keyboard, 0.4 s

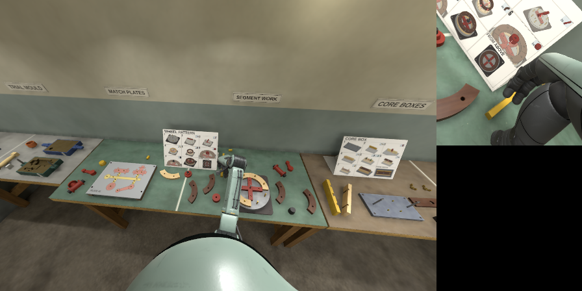R 33 787 549, -1 100 0, -33 0 94, 57, tips 19 18 149, 31 94 150, 8 94 150, -14 49 78. Base. Head -9 45. Camera 896, 0 71 71, 100 0 0

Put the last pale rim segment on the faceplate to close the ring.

> a92 w6 e9
